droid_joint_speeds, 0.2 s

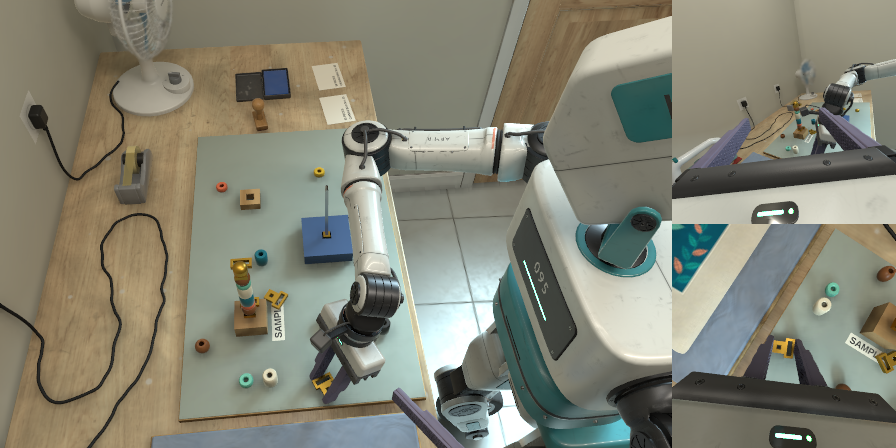R joints 81 20 -89 108 -117 82 66, 456 6 30, 32 14 -94, 39 -92 0, 38. L joints 2 45 22 134 -77 56 -29, 424 175 293, 56 -83 -7, -83 -55 -6, 128. Torso joints 375. Base. Camera 488 386 1015, -7 -60 -80, -99 11 1

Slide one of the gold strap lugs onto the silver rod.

[0.01, 0.01, 0.01, 0.01, 0.01, 0.01, 0.00, 0.78, 0.00, 0.00, 0.00, 0.00, 0.00, 0.00, 0.00, 0.00, 0.000, 0.000, 0.000, 0.00]
